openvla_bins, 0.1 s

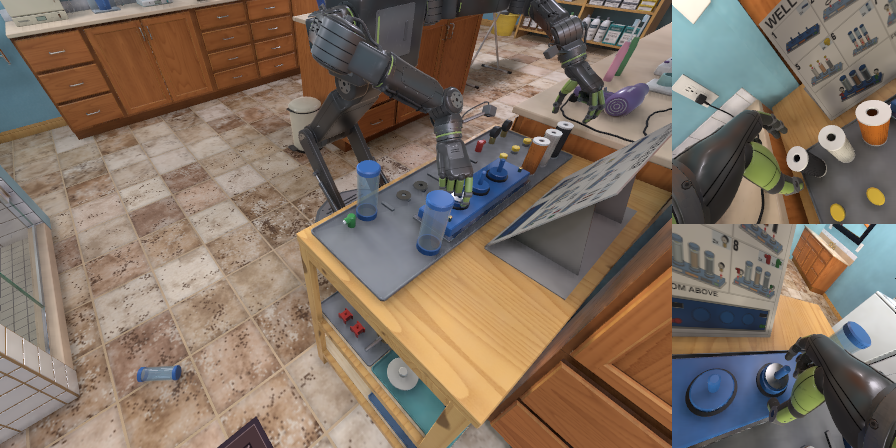R 313 -78 807, 17 72 68, 3 68 -73, 44, tips 15 7 119, 15 88 121, 6 43 70, -10 41 60, -22 41 55. L 705 -330 940, 6 74 67, -61 -51 61, 73, tips 15 -2 125, 24 -91 125, 6 -91 125, -10 -41 66, -21 -39 60. Base. Camera 1379, -3 -71 -70

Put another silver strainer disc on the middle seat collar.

115 123 135 128 127 133 118 128 128 128 128 128 128 128 128 128 128 128 129 128 128 128 128 128 128 128 128 128 194 128 128 128 128 128 128 128 128 128 128 128 128 128 128 128 128 128 128
